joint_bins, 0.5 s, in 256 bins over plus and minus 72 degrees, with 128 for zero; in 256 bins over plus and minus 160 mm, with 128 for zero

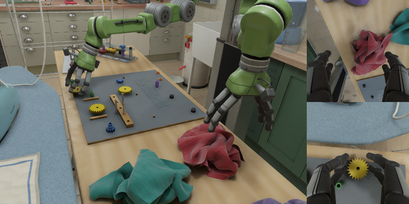R joints -22 29 47 18 14 -77 129, 723 22 38, 48 5 -88, 10 -99 0, 41, tips 18 -29 147, 18 29 147, -18 34 148, -18 -34 148. L joints 49 -6 94 24 122 146 -126, 377 536 122, 0 0 -100, 95 -32 0, 126, tips 18 74 147, 18 -74 147, -18 -74 147, -18 74 147. Torso joints 707. Base. Camera 787 893 454, -37 -79 -49, -91 40 4

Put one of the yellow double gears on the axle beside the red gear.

130 123 138 129 132 119 129 85 128 128 128 128 128 128 128 125 127 128 132 127 128 128 128 128 128 128 128 255 128 128 128 128 128 128 128 128 128 128 128 128 128 128 128 128
